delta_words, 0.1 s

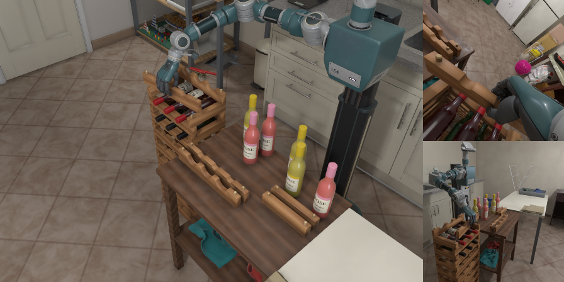R -181 981 1424, 8 99 10, -65 13 -75, 17, tips 15 33 124, 22 65 125, 4 65 124, -13 70 121, -28 72 109. Base. Camera 1146, -1 67 74, 100 1 0

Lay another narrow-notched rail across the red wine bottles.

R left 8 down 4 away 11 cw 6 close 15t501521492i499490497m500491496r500500500l500501500 B500500500
